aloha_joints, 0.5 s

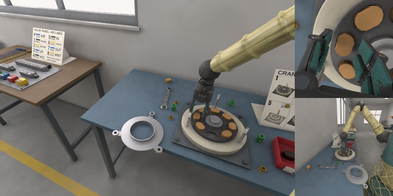R joints 158 35 -4 123 -51 -41 -117, 577 -420 96, 0 -1 -100, -64 -77 1, 49. Torso joints 568. Base. Camera 132 -24 608, 75 -22 -62, -28 -96 0
[2.759, 0.609, -0.077, 2.140, -0.882, -0.715, -2.038, 0.44, 0.568, 0.000, 0.000, 0.000]

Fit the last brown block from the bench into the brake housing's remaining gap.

[2.642, 0.583, 0.032, 1.913, -0.754, -0.825, -2.018, 0.44, 0.568, 0.000, 0.000, 0.000]
